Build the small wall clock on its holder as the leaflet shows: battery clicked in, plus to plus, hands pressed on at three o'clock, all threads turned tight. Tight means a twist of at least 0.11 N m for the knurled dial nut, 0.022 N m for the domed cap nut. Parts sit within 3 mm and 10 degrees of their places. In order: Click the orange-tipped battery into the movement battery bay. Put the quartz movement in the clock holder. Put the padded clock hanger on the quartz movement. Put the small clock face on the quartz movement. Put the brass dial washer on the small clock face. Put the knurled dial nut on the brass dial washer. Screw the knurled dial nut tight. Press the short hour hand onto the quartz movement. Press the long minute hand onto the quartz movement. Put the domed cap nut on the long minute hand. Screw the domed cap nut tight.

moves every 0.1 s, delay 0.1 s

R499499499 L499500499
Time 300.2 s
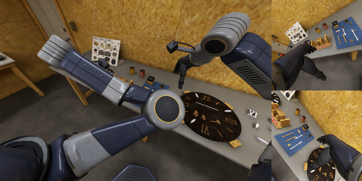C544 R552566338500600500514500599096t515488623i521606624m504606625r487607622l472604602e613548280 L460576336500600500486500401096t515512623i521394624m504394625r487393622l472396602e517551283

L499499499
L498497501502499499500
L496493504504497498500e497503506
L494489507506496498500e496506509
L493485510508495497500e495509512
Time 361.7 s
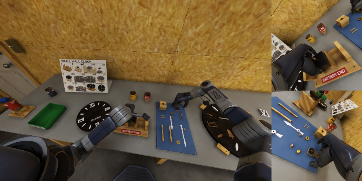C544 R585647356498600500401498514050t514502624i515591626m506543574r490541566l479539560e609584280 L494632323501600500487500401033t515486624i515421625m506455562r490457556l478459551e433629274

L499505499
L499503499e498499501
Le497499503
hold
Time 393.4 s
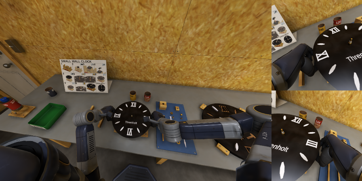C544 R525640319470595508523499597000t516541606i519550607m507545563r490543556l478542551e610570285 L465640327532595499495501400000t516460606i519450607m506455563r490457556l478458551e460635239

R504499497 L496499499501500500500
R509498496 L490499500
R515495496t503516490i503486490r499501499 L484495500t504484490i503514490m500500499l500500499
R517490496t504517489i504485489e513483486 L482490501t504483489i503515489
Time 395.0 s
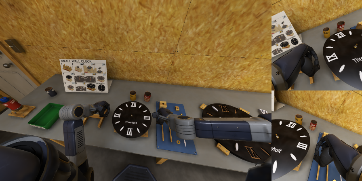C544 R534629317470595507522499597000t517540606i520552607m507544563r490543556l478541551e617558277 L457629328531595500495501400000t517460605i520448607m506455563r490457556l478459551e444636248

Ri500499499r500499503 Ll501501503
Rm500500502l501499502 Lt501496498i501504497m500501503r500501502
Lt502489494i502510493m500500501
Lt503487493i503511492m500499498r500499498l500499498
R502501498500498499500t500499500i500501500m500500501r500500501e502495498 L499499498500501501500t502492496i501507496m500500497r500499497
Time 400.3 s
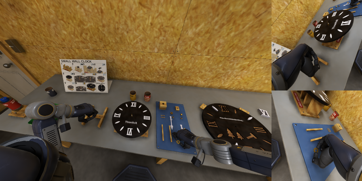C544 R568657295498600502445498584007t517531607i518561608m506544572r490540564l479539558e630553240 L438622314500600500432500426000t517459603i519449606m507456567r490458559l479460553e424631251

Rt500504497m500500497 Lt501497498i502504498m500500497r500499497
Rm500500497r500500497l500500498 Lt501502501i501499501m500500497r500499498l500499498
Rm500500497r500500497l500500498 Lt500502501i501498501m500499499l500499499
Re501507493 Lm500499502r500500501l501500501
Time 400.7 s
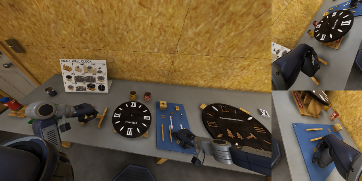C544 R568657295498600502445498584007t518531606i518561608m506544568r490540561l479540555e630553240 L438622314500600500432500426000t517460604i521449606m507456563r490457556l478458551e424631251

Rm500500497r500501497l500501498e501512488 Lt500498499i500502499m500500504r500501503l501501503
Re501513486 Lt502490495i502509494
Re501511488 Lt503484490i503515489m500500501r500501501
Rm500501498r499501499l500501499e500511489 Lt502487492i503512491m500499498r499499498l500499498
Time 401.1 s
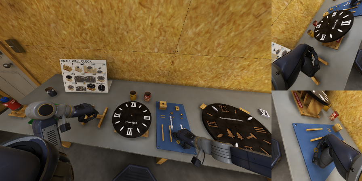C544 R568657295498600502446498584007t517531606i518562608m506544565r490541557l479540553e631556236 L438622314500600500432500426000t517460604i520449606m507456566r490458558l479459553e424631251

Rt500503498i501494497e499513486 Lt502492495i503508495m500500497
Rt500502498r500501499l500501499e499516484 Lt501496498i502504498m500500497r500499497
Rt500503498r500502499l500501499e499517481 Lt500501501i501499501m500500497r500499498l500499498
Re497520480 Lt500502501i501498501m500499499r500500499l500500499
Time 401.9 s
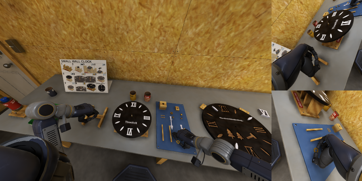C544 R568657295498600502446498584007t517531606i518562608m506545563r490543556l478542551e629571220 L438622314500600500432500426000t517461605i520447607m507456564r490458557l479459552e424631251

R500495499 Lt503484490i502515489m500499500r500500499l500499500
R500492499t500502498i501495497e499498497 Lt502489493i500510493m500500497r500499497l500499498
R499490500t500500498i501496498m500500501r500500501l501499501e500496499 Lt503494496i501506496m500500497
R495484501501498500500m500500502r500499502l501499502e502491504 Lt502499499i501501499m500500497r500499498l500499498
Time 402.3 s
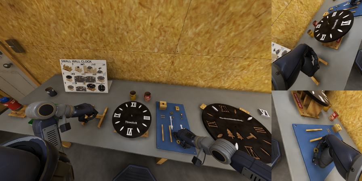C544 R568656295498600501445498584007t517531607i518562608m506545563r490543556l478542551e627574216 L438622314500600500432500426000t516459604i519450606m507455565r490458558l478459553e424631250

R491478502500495500500t500500499m500499503 Lt502502501i501498501m500499497r500499498l500499498
R486471505500493500500i500497499m500499503r500499502 Lm499500500r499500500l501500500
R479466508500490500500 Lm500500503r500501502l501501502
R474463510500487500500 Lt501498498i501503498m500501505r500502504l501502503
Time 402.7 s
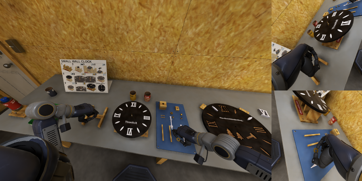C544 R565646296498600502440498580008t518530606i518561608m506544565r490542558l479541553e629567220 L438622314500600500432500426000t517461605i520448607m507455562r490457556l478458551e424631251

R471461511500486500500 Lt502491494i502509494
R468462511500485500500t500502499l500500501 Lt503485490i503514489m500500501r500500501l500500501
R466465512500485500500i501496498 Lt502487492i503511491m500500497r500499497l500499498
R463473515500485500500t500503499m500501499r500501499l500500499e494490550 Lt501492495i502507495r500499497
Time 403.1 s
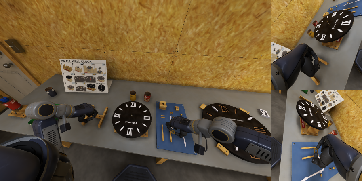C544 R552630301498600501425498566007t518530606i518561608m506544566r490542559l478541553e631556237 L438622314500600500432500426000t517460604i519449606m507456567r490459559l479460554e424631250

R458482517500484500500m500501498e489498557 Lt501497498i502503498m500500497
R455491518501484501500t499501498i500497498e484504558 Lt500502501i501499501m500500497r500499498l500499498
R453497518500485501500t499501498m500499500l501500500 Lt500503501i501498501m500499499l500499499
R453499518500486500500r500499501 Lm500500502r500500501l500500501
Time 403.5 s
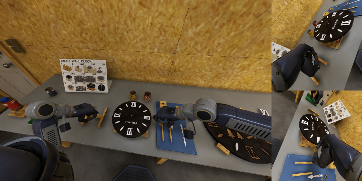C544 R534621308498600501411498546008t517530607i518561608m506545565r490543558l478541552e626554260 L438622314500600500432500426000t517460604i521449606m507456563r490457556l478459551e424631250

R454500517500486500500t500502499i501496498m500500501e470510551 Lt500498499i500502499m500500504r500501503l501501503
R456500517501486501500t500503499i501495498m500501500r499500500e468510544 Lt501490495i501509494m500501504
R458500516501487501500m500501499r500501498l500500499e466511539 Lt503483490i503515489m500500501l501500501
R462500514501488500500t500504497i501494497m500500498l500501499e467511533 Lt503487492i503512491m500499498r499499498l500499498
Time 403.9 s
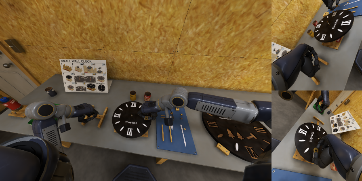C544 R514621316498600500403498525007t517530607i518561608m506544565r490542559l479541553e612558283 L438622314500600500432500426000t517460604i520449606m507456566r490458558l479459553e424631250

R467499513501490500500m500500498r500501498e468510527 Lt502492495i503508495m500500497
R473500510500492500500t500504497l500501499e474510520 Lt501497498i502503498m500500497
R479500508500493501500i501493497e478508515 Lt501502501i501499501m500500497r500499498l500499498
R486502505501495501500 Li501498501m500499499r500500499l500500499
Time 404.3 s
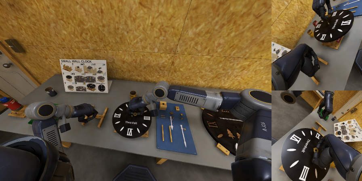C544 R499622322498600500400498510007t517531606i518562608m506545563r490543557l478542551e599563295 L438622313500600500432500426000t517460604i519449606m507456563r490457557l478458551e425631250

R493504502t500503498i501494497 Lt500502501m500500502r500501501l501501501
R498503500t500502498m500500499 Lt500498499i500502499m500501505r500501503l501502503
Rt500500499i501496498m500500501 Lt501490495i501509494r500501503l501501503
R501500499500500500500m500500502r500499501l501499502 Lt503483490i503515489m500500501r500500501l500500501
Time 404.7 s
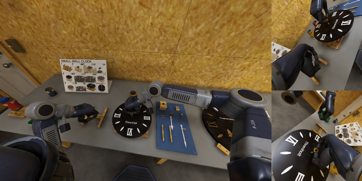C544 R495623324498600500400498505007t517531606i518562608m506545563r490543556l478542551e594565298 L438622313500600500432500426000t517461604i521448607m507456564r490458557l478459552e424631250

Rr500499502 Lt502486492i503512491m500499498r500499498l500499499
Rt499501499m500499502 Lt502492495i503508495m500500497l500499498
Lt501497498i502504498m500500497r500499498l500499498
Lt500502501i501499501m500500497r500499498l500499498
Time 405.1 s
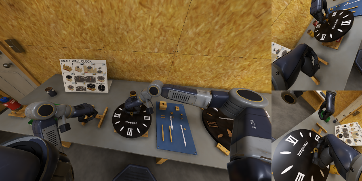C544 R495623324498600500400498505008t517530606i518561608m506545565r490542558l479541553e594565298 L438622314500600500432500426000t517459604i519449606m507455564r490457557l478458552e424631250

Lt500502501m500499499r500500499l500500499
Lm500500502r500501501l501501502
Lt501498498i500502498m500500504r500502503l501502503
Lt502491494i502509493m500501504r500501503l501501503
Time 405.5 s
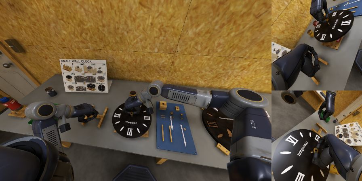C544 R495623324498600500400498505007t517530606i518561608m506544566r490542558l479541553e594565298 L438622314500600500432500426000t517461605i520448607m507455563r490457556l478458551e424631250

Lt503485490i503514489m500500501r500500501l501500501
Lt502487493i503511492m500499498r500499498l500499498
R501499499 Lt501492496i502507496m500500497
Lt501497498i502503498m500500497
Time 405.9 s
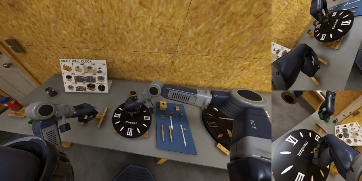C544 R495623324498600500400498505007t517530606i518561608m506544566r490542558l479541553e594565298 L438622314500600500432500426000t517460603i520449606m507456565r490458558l479459553e424631250

Lt500502501i501499501m500500497r500499498l500499498
Lt500503501i501498501m500499499r500499499l500499500
Lm500500502r500500501l501500502
R501500498 Lt500498499i500502499m500501505r500501504l501502503
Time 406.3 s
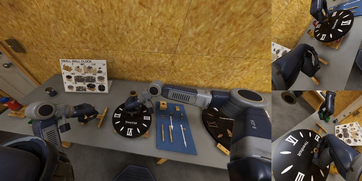C544 R495623324498600500400498505007t517530606i518561608m506544566r490542558l479541553e594565298 L438622314500600500432500426000t517461604i521448607m507455561r490457555l478458550e424631250

R501503498500500499500 Lt501490495i501509494l501502503
R501505498 Lt503483490i503515489m500500502r500501501l500501501
R501506498 Lt503487492i503512491m500499498r499499498l500499498
R500506499499500500500 Lt502492495i503508495m500500497l500499498
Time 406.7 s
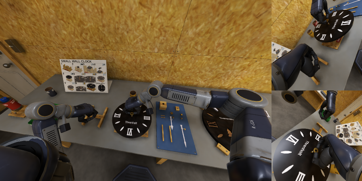C544 R495624324499600500400499505007t517530606i518561608m506544566r490542558l479541553e594565298 L438622314500600500432500426000t517460604i519449606m507456566r490458559l479460554e424631250

R500505499 Lt501497498i502503498m500500497r500499497l500499498
R501505499 Lt501501501i501499501m500500497r500499498l500499498
R501505498 Lt500502501i500498501m499499499l500499499
R500506499 Li499498501m499500502r500501501l501500501
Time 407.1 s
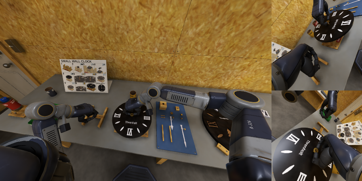C544 R495627324499600499400499505007t517530606i518561608m506544566r490542558l479541553e594567298 L438622314500600500432500426000t517460604i521449606m507456563r490457556l478458551e424631250

R500506499 Lm500500504r500502503l501501503
R500506499 Lt501493497i501507496m500501505r500502504l501502504
R501505499 Lt502486492i503513491m500500502r500500502l500501502
R501505498e498499501 Lt503484490i503515489m500500499r500499499l500500499
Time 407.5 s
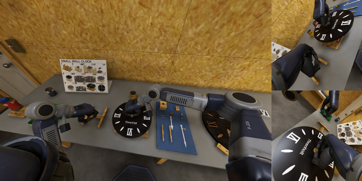C544 R495630324499600499400499505007t517530606i518561608m506544566r490542558l479541553e594569298 L438622314500600500432500426000t517461604i520448607m506456566r490458558l479459553e424631250

R501505498 Lt502489494i502510493m500500497r500499497
R500504499 Lt502494497i502506497m500500497l500499498
Lt501499499i501502499m500500497r500499498l500499498
Lt500502501i500499501r500499498l500499498
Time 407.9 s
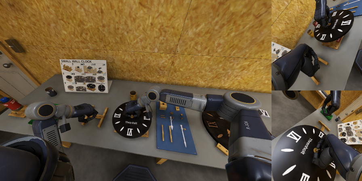C544 R495632324499600499400499505007t517530606i518561608m506544566r490542558l479541553e593569298 L438623314500600500432500426000t517459604i520449606m506456564r490458557l478459552e424631250

Li497498501m500500501r499500500l501500500
Lm500500503r500501502l501501502
Rt500501499i500499499 Lt500497498i500503498m500500504r500501504l501501503
Rt500500499i500499500 Lt502490494i502509493m500500503r500501503
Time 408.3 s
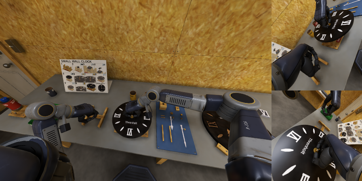C544 R495632324499600499400499505007t517530606i518561608m506544566r490542558l479541553e593569298 L438622314500600500432500426000t517461605i520448607m506456564r490458556l478459551e424631250

Rt500498500i500502500 Lt503484490i503514489m500500501r500500501
Rt500497500i500503500 Lt502489493i503510493m500500497r500499497l500499498
Rt500495501i500505500 Lt501494497i502505497r500499497
Rt500496500i499507500m500500504r500498503l500498502 Lt501499499i501501499
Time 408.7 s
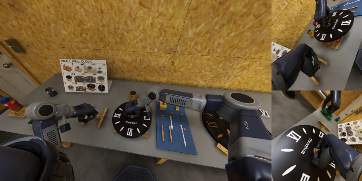C544 R495632324499600499400499505010t517529606i518563608m506544566r490542558l479541553e593569298 L438622314500600500432500426000t517459604i519449606m506456566r490458558l478459553e424631250

Rt500497500m500500506r500499505l500498503 Lt500503501i500498501m500499498r500499498l500499498
Rm500500506r500500504l501498503 Lm500499500r499500500l500500501
Rm500500505r500500504l501499503 Lm500500502r500501502l501501502
Rr500500502l500500502 Lt501497499i501503499m500501504r500501504l501502503
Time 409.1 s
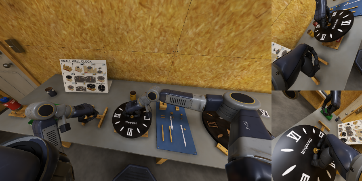C544 R495632324499600499400499505017t517524606i517569608m506544571r490541562l479539556e593569298 L438622314500600500432500426000t517461604i520448607m506455562r490457556l478458550e424631250

Rr500500502l500500502 Lt502489495i502510494m500501504r500501503
Rr500500502 Lt503483490i503515489m500500501r500500501
R501495498l500500502 Lt502486492i503512491m500499497r500499497l500499498
R501488498r500499501 Lt502491495i503508495m500500497r500499497
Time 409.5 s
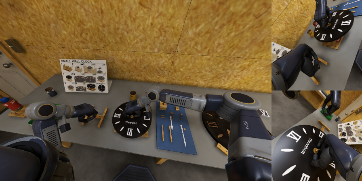C544 R495632324499600499400499505017t517524606i517569608m506543574r490541565l479539558e593569298 L438622314500600500432500426000t517459604i519449606m506456566r490458559l479460553e424631250

R505480500 Lt501496498i502504498m500500497
R513475503 Lt500501500i501499500m500499497r500499498l500499498
R525480506500499500500e518493489 Lt500502501i501499501m500499499l500499499
R539492509e524501483 Lm500500502r500500501l501500501
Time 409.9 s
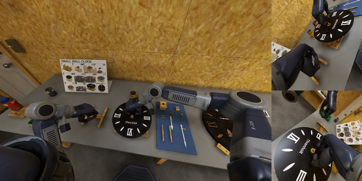C544 R498625325499600499400499505017t517524606i517569608m506543574r490540566l478539560e596566297 L438623314500600500432500426000t517459604i521449607m506455562r490457556l478458551e425631250

R547502511e525508480 Lm500501504r500501503l501501503
R549506512500499500500e525509478 Lt501494497i501506496m500501505r500502504l501502504
R549507512 Lt502487492i502512491m500501502r500501502l500501502
R548507512 Lt503484490i502514489m500500499r500500499l500500499
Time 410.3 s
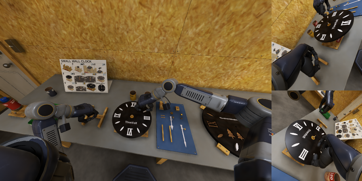C544 R516624330498600500400498504017t517524606i517569608m506543574r490540566l478539560e607567289 L438622314500600500432500426000t517461605i521449607m506456566r490458558l479459553e424631250

R547508512500499500500e515510481 Lt502490493i501509493m500500497r500499497
R548508512e512507484 Lt502495497i502505497l500499498
R548510512e509507487 Lt501500499i501501499m500500497r500499498l500499498
R546514512e507509488 Lt501503501i500498501r499499498l500499498
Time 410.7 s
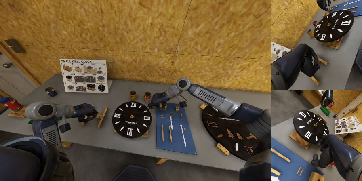C544 R537627336498600500400498503017t517524606i517569608m506543574r490540566l478539560e614572280 L438622314500600500432500426000t516459604i520449606m506456564r490458557l478459552e424631250

R543519511501499500500e504510491 Lm500499500r499500500l501500500
R540524510e501513494 Lm500500503r500501502l501501502
R537526509e498513499 Lt500497499i500503499m500500505r500501504l501501503
R532524508e497511500 Lt502489495i502510494r500501503
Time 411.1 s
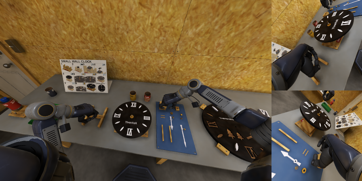C544 R557636341498600500400498502017t517524606i517569608m506543574r490540566l478539560e616577275 L438622314500600500432500426000t517462605i520448607m506455563r490458557l478459551e424631250

R526521506e496509502 Lt503483490i503515489m500500501r500500501
R521519505 Lt502486492i503513491m500500497r500499497l500499498
R515516503 Lt502491495i503508495r500499497
R507514501500499500500 Lt501496498i502504498m500500497
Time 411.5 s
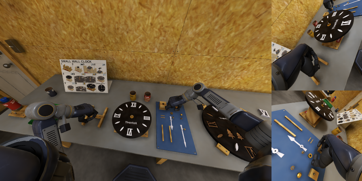C544 R569646345498600500400498502017t517524606i517569608m506543574r490540566l478539560e615582275 L437622314500600500432500426000t517459604i519449606m507456566r490458559l479459553e424631250

R502510500 Lt501501500i501499500m500500497r500499498l500499498
Lt500502500m500499499r500499499l500500499
R500500499 Li499499500m500500502r500500501l501501501
Lt500501500m500500504r500501503l501501503
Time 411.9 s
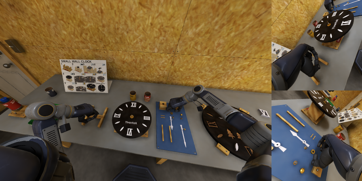C544 R571650345497600500400497501017t517524606i517569608m506543574r490540566l478539560e614584275 L438622313500600500432500426000t517460604i521448607m507455562r490457556l478458550e424631250

Lt501494497i501506497m500501504r500502504l501501504
R499502499 Lt502487493i502512492r500501502l500500502
R499508500500501499500 Lt503484490i503514489m500500499r500500499l500500499
R499512500 Lt502489493i501509493m500500497r500499497
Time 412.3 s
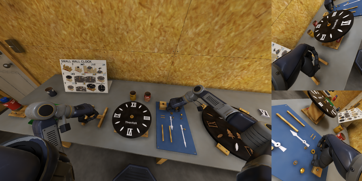C544 R571651345498600500400498501017t517524606i517569608m506543574r490540566l478539560e613584276 L438622314500600500432500426000t517460604i522450606m507456566r490458559l479459554e424631250

R499513499 Lt502494497i502505497l500499498
R499511499 Lt501499499i501500499m500500497r500499498l500499498
R500508499 Lt501502501i500497501r500499498l500499498
R500504499e499500502 Lt500502501m500499500r499500500l501500500
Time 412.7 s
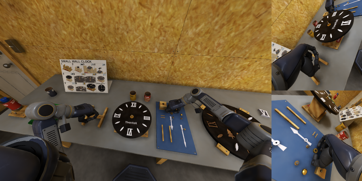C544 R571656345498600500400498501017t517524606i517569608m506543574r490540566l478539560e612587276 L438622314500600500432500426000t517460604i523450606m507456563r490457557l478458551e424631250

R500501499e500498502 Lm500500503r500501502l501501502
R500500499 Lt501494497i501506497m500500504r500501504l501501503
Lt502487492i502513492r500501502
Lt503484490i502515489m500499500r500499500l500500501
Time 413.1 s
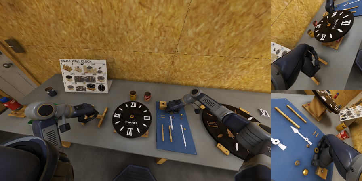C544 R571657346498600500400498501017t517524606i517569608m506543574r490540566l478539560e612587276 L438622314500600500432500426000t517461604i521448607m507456565r490458558l479459552e424631250

Rt500505500i500495500 Lt502489494i501510494m500500497r500499497l500500498
Lt502494497i502505497m500500497
Lt501499499i501501499m500500497l500499498
Ri501495500 Lt501502501i500498501m500499498r499499498l500499498
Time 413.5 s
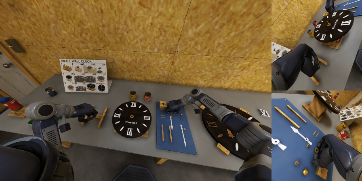C544 R571657346498600500400498502012t517527606i517566608m506543574r490540566l478539560e612587276 L438622314500600500432500426000t517459604i520450606m507456564r490457557l478459552e424631250

Lm500500501r499500500l500500501
Rt501502500i501495500 Lm500501503r500501502l501501502
Rt500503500i500495500 Lt500498498i500503498m500501505r500501504l501501503
Lt501491494i502509494r500501503
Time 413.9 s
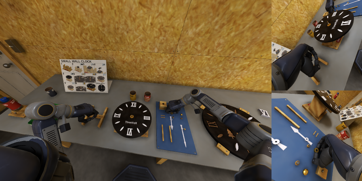C544 R571657346498600500400498502008t517530606i518561608m506543574r490540566l478539560e612587276 L438622314500600500432500426000t517461605i520448607m507456564r490457556l478459552e424631250

Rt500500499i500499499 Lt502485490i503514489m500500501r500500501
Rt501502498i501497498m500500498r500501498l501501498 Lt503487492i504511492m500500497r500499497l500499498
Rt501505497i501495497m500500497r500500497 Lt502492495i503507495r500499497
Rm500500497l501501497 Lt501497498i502503498m500500497
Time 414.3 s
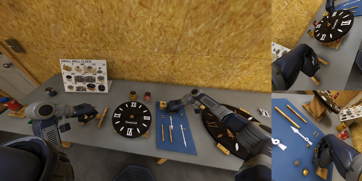C544 R571657346498600500400498502007t517530606i518560607m506543574r490540566l479539559e612587276 L438622314500600500432500426000t517459604i519449606m507456566r490458559l478459553e424631250

Rt500505499i501494498m500500497r500500497 Lt500502501i501498501m500500497r500499498l500499498
Rm500500497r500500497l500500498 Lt500503501m500499499r500499499l500500499
Rm500500497r500500497l500500498 Lm500500502r500500501l501501501
Ri501493497m500500497r500500497l500500498 Lt501498499i500502499m500500504r500502503l501502503
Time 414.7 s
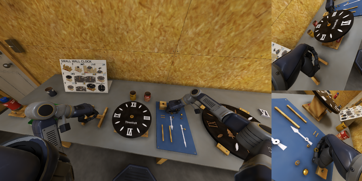C544 R571657346498600500400498502005t518532606i518560608m506544570r490540562l479540556e612587276 L438622314500600500432500426000t517461604i521448607m507456562r490457556l478458550e424631250

Lt502490495i502509494r500502503l501501503
R500498499m500500497r500501497l500501498 Lt503483490i503515489m500500501r500500501l500500501
R500496499 Lt502487492i503512492m500499498r500499498l500499499
R500492499t499505497m500500497l500501498 Lt501492495i502508495m500500497l500499498
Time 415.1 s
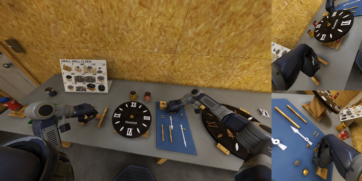C544 R571657345498600500400498501005t518532607i518560608m506544566r490540559l479540554e612587276 L438622314500600500432500426000t517460603i519449606m507456566r490458559l479459553e424631250

R500489499m500501498r499501498l500501498 Lt501497498i502503498m500500497r500499498l500499498
R498484499 Lt500501501i501499501m500500497r500499498l500499498
R496477498 Lt500502501i501498501m500499499l500500499
R490469497500499501500m500501499r500502499e505484501 Li499498501m500500502r500501501l501501502
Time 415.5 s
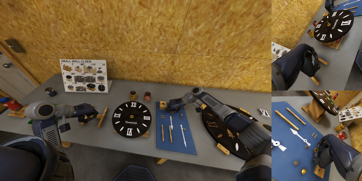C544 R571653345498600500400498502005t517532606i518560608m506544563r490542556l478542551e613585276 L438622313500600500432500426000t518460604i521449606m507456562r490457556l478458551e424631250

R480463494500497501500e505480502 Li499500500m500501504r500501503l501501503
R470462491500496500500 Lt501493497i501507496m500501505r500502504l501501504
R462464489500495500500 Lt502486492i502513491m500500503r500501502l500500502
R457469488500494500500 Lt502484490i502515489m500499500r499500499l500500499
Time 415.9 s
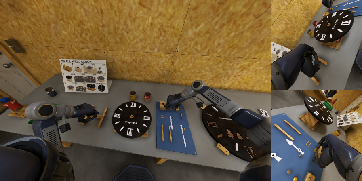C544 R562638343498600500400498498005t517532606i518560608m506545563r490543556l478542551e615578276 L437622314500600500432500426000t517461604i521448607m507456565r490458558l479459553e424631250

R454475487500494500500e492487515 Lt502489494i500509494m500500497r500499497
R452481486500494500500e490488516 Lt502494497i500506497m500500497l500499498
R450488485500494500500e486494518 Lt502499499i501501499m500500497r500499498l500499498
R448492485500494501500e483496520 Lt502502501i501498501m500499497r500499498l500499498
